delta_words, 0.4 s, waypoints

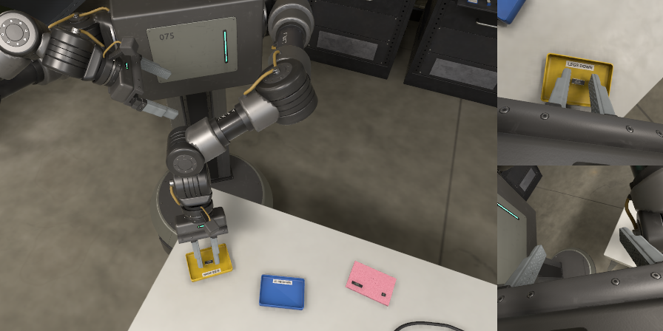R -172 614 641, 74 65 19, 22 3 -97, 110. L -93 903 387, 12 86 -50, -97 0 -24, 28. Base. Camera 929, 0 81 59, 100 0 0

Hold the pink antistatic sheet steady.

R right 0 L down 2
